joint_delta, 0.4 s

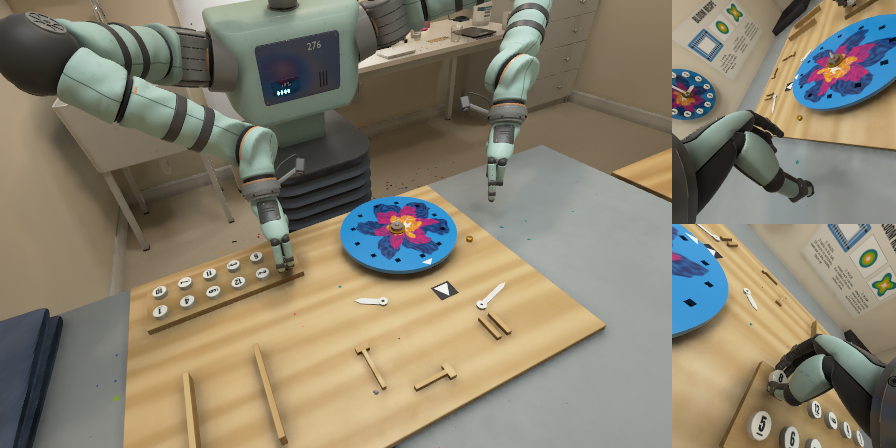R joints 110 61 -121 135 60 -80 149, 440 -180 46, 0 0 -100, 98 -18 0, 16, tips 14 26 103, 18 55 104, 3 55 105. L joints 103 85 -112 121 79 -28 36, 480 236 79, 0 0 -100, -77 64 0, 48, tips 13 2 103, 12 -80 105, 5 -37 62. Torso joints 200. Base. Camera 915 -239 480, -74 25 -62, 40 91 -10

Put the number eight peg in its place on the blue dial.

R590423542498645469532486t499506499i500498500m500492498 L500500499498502501497499t500500500i500500500m500500500 B500500500
